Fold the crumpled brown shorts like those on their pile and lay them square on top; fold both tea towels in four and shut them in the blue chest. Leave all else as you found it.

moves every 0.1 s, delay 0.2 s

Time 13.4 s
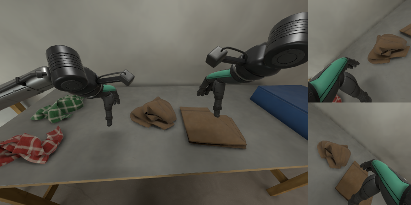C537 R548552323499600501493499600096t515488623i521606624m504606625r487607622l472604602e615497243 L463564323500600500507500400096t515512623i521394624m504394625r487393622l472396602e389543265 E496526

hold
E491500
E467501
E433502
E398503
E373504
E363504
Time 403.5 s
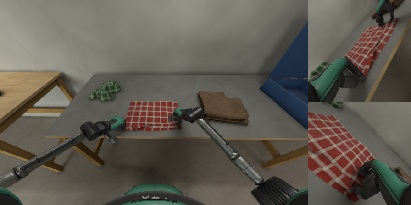C545 R537640347500600500482500598027t517534621i521575625m504577624r487578622l473580609e586597250 L454639333509598516451518414000t513451621i521455624m506449626r487453622l472451609e387577239 E500542

Rt499494502m500497501r500494500l500494500
Rt499495502r500495500l500495500
Rt499495502m500498501l500496500
Rt500495502i500500501m500499501r500498500
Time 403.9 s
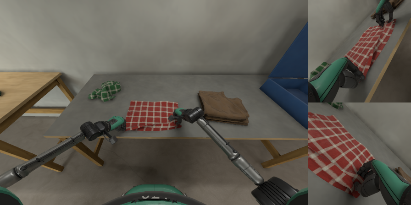C545 R537640347500600500482500598026t516532622i521573625m504573624r487571622l473573609e586597250 L454639333509598516451518414000t513451621i521455624m506449626r487453622l472451609e387577239 E500542

Rr500498500l500498500
Rm500499500
Rr500498500l500498500
Rm500498501
hold
Rr500499500
Rt499497501i500499500m500498500l500499500
hold
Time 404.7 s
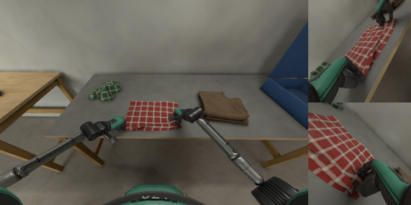C545 R537640347500600500482500598026t516530624i520571626m504570625r487566622l472568609e586597250 L454639333509598516451518414000t513451621i521455624m506449626r487453622l472451609e387577239 E500542

Rr500499500
Rl500499500
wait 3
R501505497
R501505496r500501500l500501500
R501505496t500490501i501503500m500504500r500508500l500508500
R501505496t500492501i501500500m500501500r500506500l500506500
R501505496t500486501i500505500m500506501r500510500l500510500
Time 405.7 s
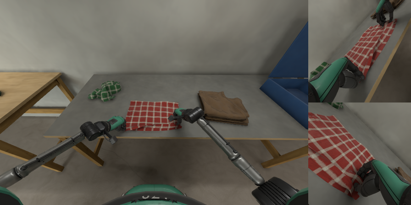C545 R537640346500600500482500598027t515530624i521572626m504571625r487567622l472569609e587597250 L454639333509598516451518414000t513451621i521455624m506449626r487453622l472451609e387577239 E500542

R501505496t500491501i500501500m500502501r500502500l500503500
R501505496t500485500i500506499m500507500r500506500l500507500
R501505496t500490500i500502500m500504500r500501500l500501500
R501505496t500485499i500505500m500509500r500506500l500506500e504498498
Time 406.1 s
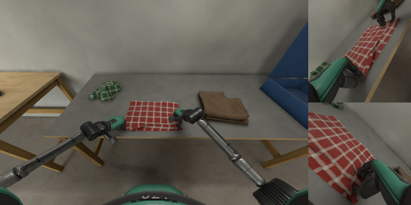C545 R537640346500600500482500598039t515521624i521575625m504575625r487575622l472577609e587597249 L454639333509598516451518414000t513451621i521455624m506449626r487453622l472451609e387577239 E500542

R501505496i500501500m500507501r500503500l500502500
R501505496t500485499i500507500m500512500r500508500l500507500
R501505496i500506500m500511501r500505500
Rt500486499i500512499m500516500r500509500l500508499
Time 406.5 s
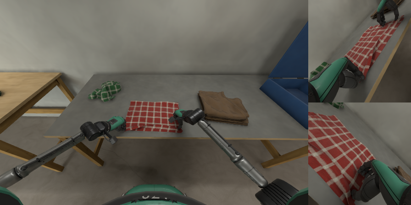C545 R537640344500600500482500598057t515508623i521580625m504581624r487581622l472583610e588596249 L454639333509598516451518414000t513451621i521455624m506449626r487453622l472451609e387577239 E500542

R501504497t500483499i500517499m500521500r500512500l500509497
Rt500485499i500517499m500521499
Rt500493500i500509500m500517500l500505498
Rt500506502i500498501
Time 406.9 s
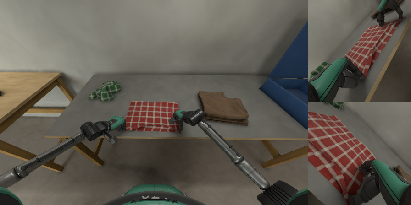C545 R537640343500600500482500598093t515490623i521598625m504598624r487594622l472593607e589596248 L454639333509598516451518414000t513451621i521455624m506449626r487453622l472451609e387578239 E500542

Rt500517503i500490501m500496501r500496500l500498501
Rt501531503i500483502m500487502
Rt502542498i499478501m500482501
Rt502538496i499480500m500484501r500498500l500498501
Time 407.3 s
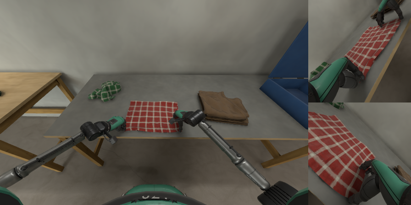C545 R537640343500600500482500598080t515502625i521592626m504601624r487592622l472593607e589596248 L454639333509598516451518414000t513451621i521455624m506449626r487453622l472451609e387577239 E500542

Rt501522494i500485498m500486499r500495500l501495502
Rt500509496i500482497m500482499r500490500l501490501
Rt499498499i500488498m500485499r500485500l500485501
Rt499493502i500494499m500491500r500483500l500484500
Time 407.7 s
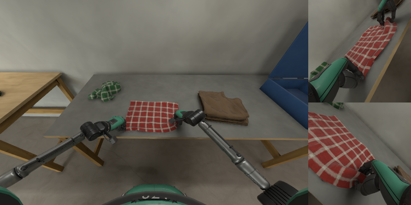C545 R537640344500600500482500598024t517538621i520573625m504581624r487586622l473587610e589596248 L454639333509598516451518414000t513451621i521455624m506449626r487453622l472451609e387577239 E500542

Rt499492503i500499501m500496501r500485500l500487500
Rt499493502l500491500
Rm500498501
Rt500496501r500497500l500497500
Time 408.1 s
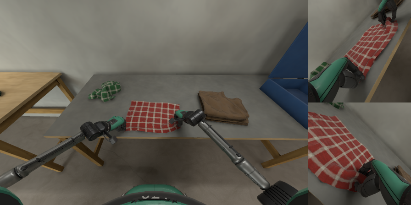C545 R537640343500600500482500598022t516532622i520566625m504572624r487567622l473570610e589596248 L454639333509598516451518414000t513451621i521455624m506449626r487453622l472451609e387577239 E500542

Rt500496501
Rl500498500
Ri501501500
Rt500496501r500499500
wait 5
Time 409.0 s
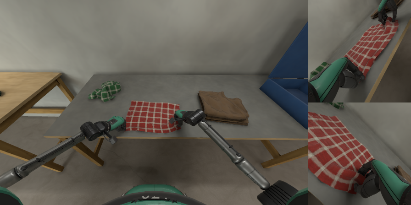C545 R537640344500600500482500598026t515528624i521566625m504570625r487564622l472565610e589596248 L454639333509598516451518414000t513451621i521455624m506449626r487453622l472451609e387577239 E500542

hold
hold
hold
Ri500501501
Rt500496501
hold
Ri500501500m500499501
Rl500499500
Rt500498501
Rm500499500
Rr500499500
Rm500498500
hold
hold
Rl500499500
hold
Ri500499500
hold
hold
Rt500498500r500499500
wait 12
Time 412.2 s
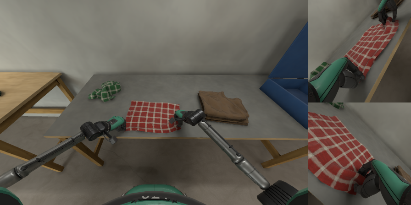C545 R537640344500600500482500598025t515528624i521566625m504569625r487562622l472564610e589596248 L454639333509598516451518414000t513451621i521455624m506449626r487453622l472451609e387577239 E500542

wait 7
Rt500498501i500501501m500500501r500501500l500501500
R501504498t500491501i500508501m500506501r500510501l500509501
Rt500483501i500517501m500515501r500521500l498520501
R500503498t500497500i500504500m500501500r500507499l500510500
Rt499495500i500505499m500503500r500505499l501505498
Rt499492500i500507499m500506500r500505499l502505498
Rt500484500i500517499m500516500r500513500l501512499
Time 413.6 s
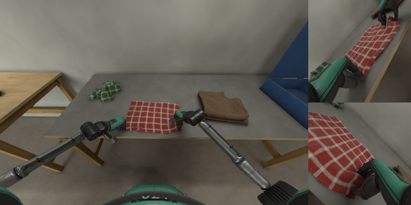C545 R537640343500600500482500598041t515519624i521575626m504575625r487575622l471578611e589596248 L454639333509598516451518414000t513451621i521455624m506449626r487453622l472451609e387578239 E500542

Rt500480499i500520499m500520499r500514500l500512499
Rt500482498i500512499m500517499r500509500l500507499
Rt500488498i500501500m500513499
Rt500493499i500496501
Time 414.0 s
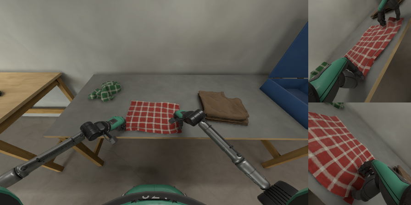C545 R537640343500600499482500598072t515504624i521592625m504588624r487588622l472590609e589596248 L454639333509598516451518414000t513451621i521455624m506449626r487453622l472451609e387577239 E500542

Rt500507501i500494501m500498501r500496500l500496501
Rt501521502i500491501m500491501r500495500
Rt502534500i500485500m500487501
Rt502535496i500483499m500487500r500497500l500498500
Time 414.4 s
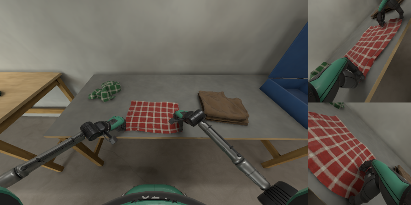C545 R537640343500600500482500598079t515499624i521590625m504595624r487588622l473589609e589596248 L454639333509598516451518414000t513451621i521455624m506449626r487453622l472451609e387577239 E500542

Rt501522496m500491500r500497500
Rt500502499i500497500m500498500r500499500
Rt499480503i500510501m500506501r500505500l500504499
Rt498469503i500516500m500511501r500509500l500506499
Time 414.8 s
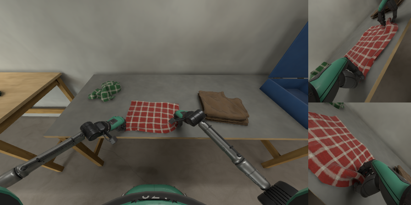C545 R537640343500600500482500598028t517535621i521574625m504581624r487584622l473586609e589596247 L454639333509598516451518414000t513451621i521455624m506449626r487453622l472451609e387577239 E500542

Rt499474502i500517500m500511501l500504499
Rt499483500i500513499m500509501l500502500
Rt500490499i500505500m500507501l500502499
Rt500494499i500500501
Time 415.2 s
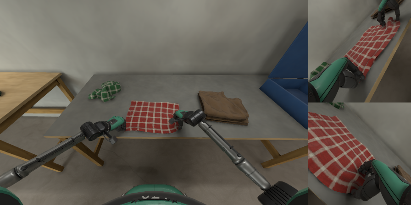C545 R537640343500600500482500598070t515506625i521591625m504589625r487592622l472591608e589596248 L454639333509598516451518414000t513451621i521455624m506449626r487453622l472451609e387577239 E500542

Rt500494499i500500501m500507500r500502500l500503499
Rt500498500m500507500l500503499
Ri500502500m500508501r500504500l500503499
Ri500502500m501507501l500502499
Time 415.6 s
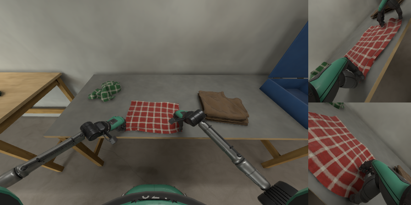C545 R537640343500600500482500598082t515497624i521594626m504594625r487593622l472595607e589596248 L454639333509598516451518414000t513451621i521455624m506449626r487453622l472451609e387577239 E500542

hold
hold
hold
Rm500502500
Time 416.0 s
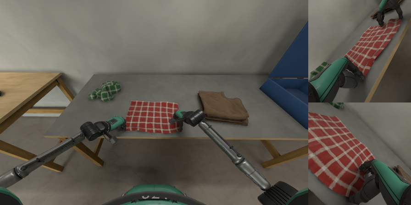C545 R537640343500600500482500598086t515497624i521596626m504600625r487596622l472595607e589596247 L454639333509598516451518414000t513451621i521455624m506449626r487453622l472451609e387577239 E500542

Rm500501500
hold
R501502500m499500500 L499501500
R501495500m499499500 L499495500t505486493i499506497m499503497r499491501l497492502
R501487500t500505500i500499499m500498500r500498500l500497501 L500488501t502514502i501483503m499485500r498475502l497480503
R501475501500498500500t500510500i500493499m500491500r500492500l500492502 L500477501499498501500t503529503i502466502m499472499r499468501l500468500
R503467501500495500500t500513500i500489499m500488500r500488500l500494502 L500468500498495501500t502537504i500470501m499473500r500478499l503474499
R508464502500492500500t500506500i500489500m500488500r500489500l499496500 L500465500498492501500t501529502i499479499r502492498l503484498
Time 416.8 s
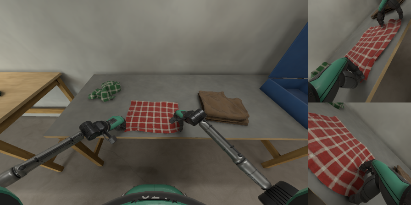C545 R538637342500600499482501598082t515500624i521595625m504598625r487595622l473592608e590595248 L454636332509598515452517414000t512452621i522449625m505442626r486437624l469438612e386576239 E500542

R513466503500491500500t500505500m500495500r500495500l499500499 L500466500498491501500i498491499m500492499r502494498l502493498
R518468506500490500500m500495500r500498500l499501499 L499468500497491501500r501495499
R520472507500491500500t501508500i500496500m500498500r500499500l499502498 L498471500497491501500
R519478506500493500500t501522497i500489499m500494499 L498477500498492501500i500499500
